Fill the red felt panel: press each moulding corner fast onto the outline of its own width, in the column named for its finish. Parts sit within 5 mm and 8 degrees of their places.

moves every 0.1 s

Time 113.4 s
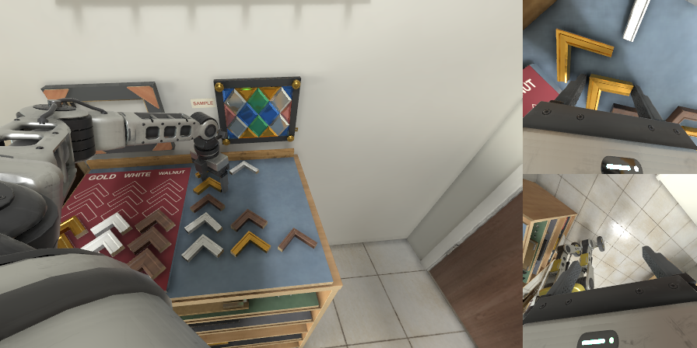C543 R612547226500600500582500443110e602505156 L463629381500600500581500441071e421547329 E535543

L500500500500500500500
hold
L499494500
L497484499
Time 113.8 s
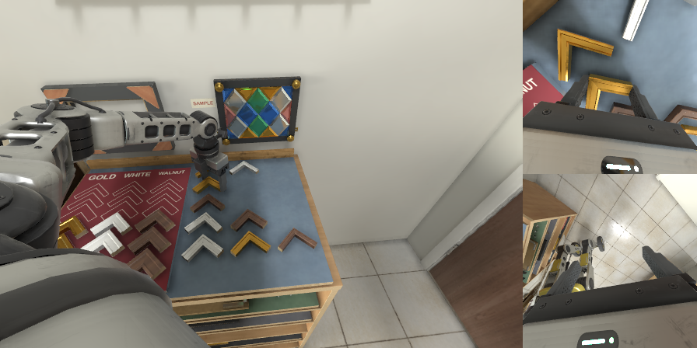C543 R612547226500600500582500443110e602505156 L463628380500600500581500441071e421547329 E535543

L491475497
L482469494
L470473490
L459483486500501500500
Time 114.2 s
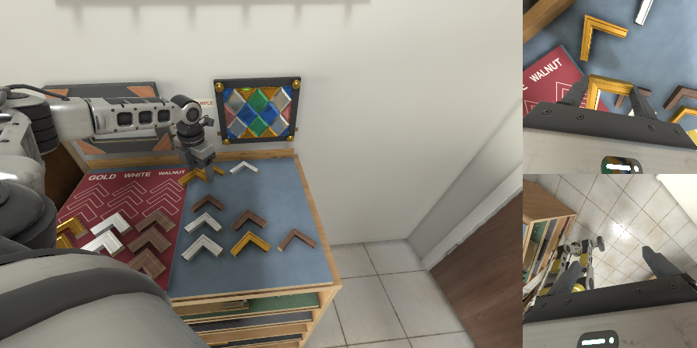C543 R612547226500600500582500443110e602505156 L453616377500600500581500441071e412540324 E535543

L450493483
L447498482499501500500
L447499482499501500500
L448500482500501500500
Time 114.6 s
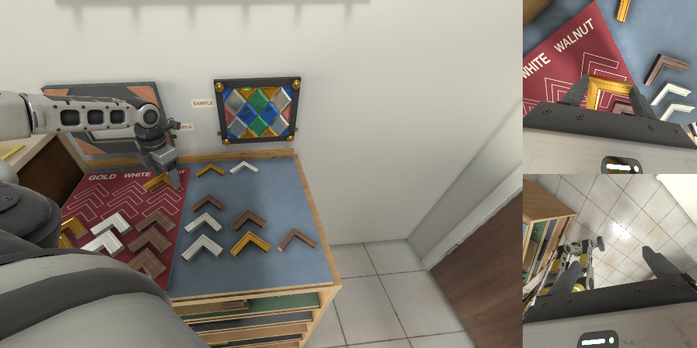C543 R612547226500600500582500443110e602505156 L430615369500600500580500440071e400532313 E535543

L448500482500501500500
L447500482500501500500
L447500483500501500500
L448500483500501500500
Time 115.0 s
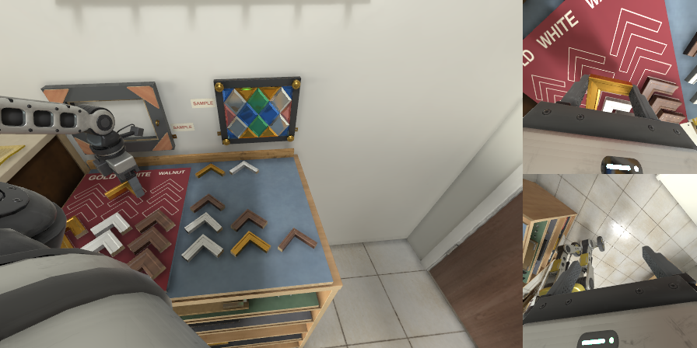C543 R612547226500600500582500443110e602505156 L407615362500600500579500439071e393523303 E535543

L448500483500501501500e491490481
L447500483500501501500
L451502484500501500500
L457506485
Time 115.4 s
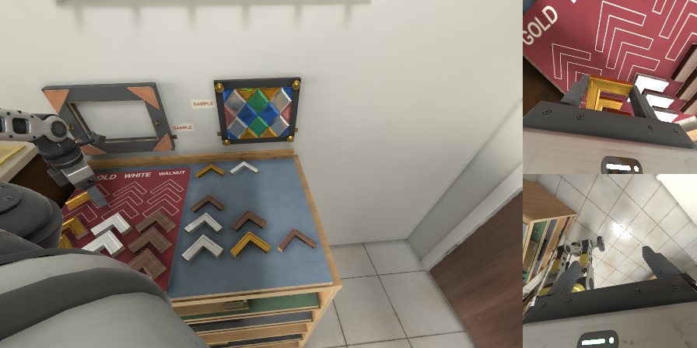C543 R612548226500600500582500443110e602505156 L385616354500600500578500437071e390520296 E535543

L468509489500501500500
L479512493
L489512497
L495508498
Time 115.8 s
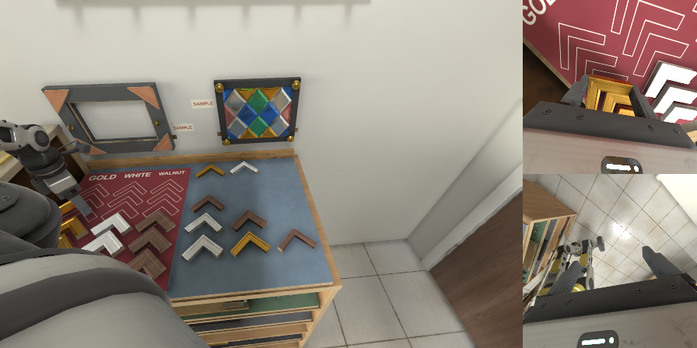C543 R612547226500600500582500443110e602505156 L377621351500600500578500437071e390521296 E535543

L499504499
hold
hold
hold
L500506500
